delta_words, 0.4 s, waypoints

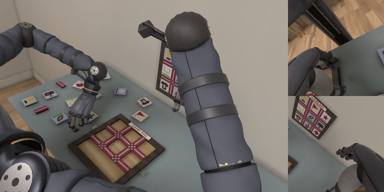R 136 344 443, 0 100 0, 64 0 77, 96, tips 15 -12 123, 21 106 124, 4 106 125, -13 107 122, -28 104 102. L -207 664 638, 0 100 -1, 50 1 87, 43, tips 15 -18 125, 24 -75 126, 6 -75 126, -10 -40 66, -21 -39 59. Camera 721, 4 62 78, 100 -7 0

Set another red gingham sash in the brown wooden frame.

R right 0t500500500 L left 58 up 3 away 34 ccw 20 open 1t500500500i500500500m500499500r500500500l500500500
